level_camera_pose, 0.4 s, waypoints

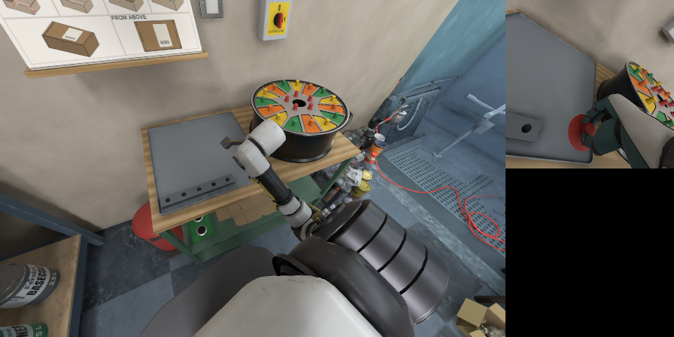R 22 479 414, 1 100 0, -16 0 99, 14, tips 16 31 124, 23 60 125, 6 61 125, -10 41 57, -21 41 52. Base. Head -40 49. Camera 1371, 4 79 61, 100 -5 0
R505620354501600500484500599014t500500500i500500500m500500500r500500500l500500500 B500500500 E500500

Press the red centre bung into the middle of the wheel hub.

R505599366500600500465500594000t500513496i499494498m500494498r499500500
